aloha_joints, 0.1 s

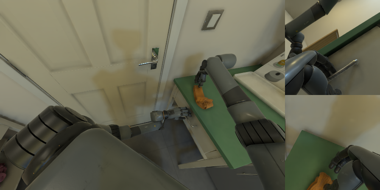R joints 66 14 -39 50 45 -73 13, 738 -49 864, -19 -9 -98, 90 38 -21, 36, tips 17 20 123, 26 73 124, 6 73 125, -15 73 121. L joints 11 9 -40 59 -17 46 30, 540 -71 713, 48 -77 -42, -23 35 -91, 36, tips 17 -20 123, 26 -73 124, 6 -73 124, -15 -73 121. Torso joints 589. Base. Camera 114 40 1338, 54 32 -78, 52 -86 0
[0.199, 0.152, -0.691, 1.024, -0.291, 0.799, 0.516, 0.38, 0.017, -0.020, 0.123, 0.026, -0.073, 0.124, 0.006, -0.073, 0.124, -0.015, -0.073, 0.121, 1.158, 0.251, -0.680, 0.866, 0.779, -1.274, 0.224, 0.38, 0.017, 0.020, 0.123, 0.026, 0.073, 0.124, 0.006, 0.073, 0.125, -0.015, 0.073, 0.121, 0.589, 0.000, 0.000, 0.000]

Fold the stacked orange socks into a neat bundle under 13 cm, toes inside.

[0.215, 0.150, -0.698, 1.012, -0.291, 0.799, 0.524, 0.38, 0.017, -0.020, 0.123, 0.026, -0.073, 0.124, 0.006, -0.073, 0.124, -0.016, -0.085, 0.123, 1.128, 0.247, -0.687, 0.864, 0.768, -1.247, 0.222, 0.38, 0.017, 0.020, 0.123, 0.026, 0.073, 0.125, 0.006, 0.073, 0.124, -0.015, 0.073, 0.121, 0.589, 0.000, 0.000, 0.000]
